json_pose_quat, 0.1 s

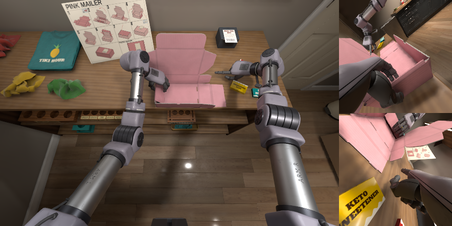R 717 -376 880, 42 -4 -91, 25 96 7, 0, tips 42 84 85, 31 146 94, 5 33 70, -11 32 63, -25 29 62. L 603 59 902, 1 -1 -100, 2 100 -1, 39, tips 15 -23 124, 23 -76 125, 5 -77 125, -13 -74 122, -37 -88 109. Base. Head 0 69. Camera 216 0 1526, 36 0 -93, 0 -100 0
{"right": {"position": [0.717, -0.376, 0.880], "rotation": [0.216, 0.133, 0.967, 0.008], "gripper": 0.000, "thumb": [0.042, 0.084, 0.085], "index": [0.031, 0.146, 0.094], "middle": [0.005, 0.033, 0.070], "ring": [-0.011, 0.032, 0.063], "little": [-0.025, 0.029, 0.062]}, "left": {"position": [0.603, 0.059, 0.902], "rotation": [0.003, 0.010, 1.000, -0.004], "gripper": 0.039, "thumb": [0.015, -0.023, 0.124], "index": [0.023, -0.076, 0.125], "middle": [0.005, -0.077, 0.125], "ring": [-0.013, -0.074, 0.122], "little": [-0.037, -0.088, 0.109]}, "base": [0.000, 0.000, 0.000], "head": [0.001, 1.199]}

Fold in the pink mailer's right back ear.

{"right": {"position": [0.717, -0.371, 0.879], "thumb": [0.041, 0.084, 0.085], "middle": [0.005, 0.036, 0.067], "ring": [-0.011, 0.035, 0.060], "little": [-0.025, 0.031, 0.059]}, "left": {"position": [0.601, 0.061, 0.897], "rotation": [0.001, 0.010, 1.000, 0.000], "gripper": 0.024, "thumb": [0.016, -0.028, 0.123], "index": [0.023, -0.072, 0.125], "middle": [0.005, -0.075, 0.125], "ring": [-0.013, -0.075, 0.122], "little": [-0.036, -0.088, 0.109]}}
